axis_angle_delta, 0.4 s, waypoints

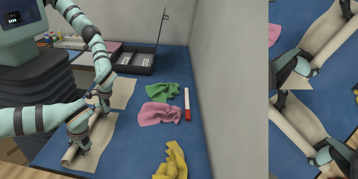R 362 -250 29, -74 -1 -67, 67 1 -74, 15, tips 13 26 104, 18 54 105, 3 54 105. L 360 -72 28, -75 -1 -66, -66 -1 75, 17, tips 13 -25 104, 18 -55 105, 3 -55 105. Base. Camera 662 -528 527, -21 79 -58, 97 25 0

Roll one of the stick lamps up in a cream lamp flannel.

right position: 0.5 0.0 0.0; rotation: -0.07 1.00 -0.01 9.2; gripper: 0.1; thumb: 0.1 1.5 -0.5; index: -0.1 -1.1 -0.3; middle: 0.0 -0.4 -0.2
left position: 0.5 0.0 0.1; rotation: 0.02 1.00 -0.01 9.3; gripper: 0.3; thumb: 0.1 -1.2 -0.4; index: -0.1 1.0 -0.3; middle: 0.0 0.4 -0.1
base: 0.0 0.0 0.0
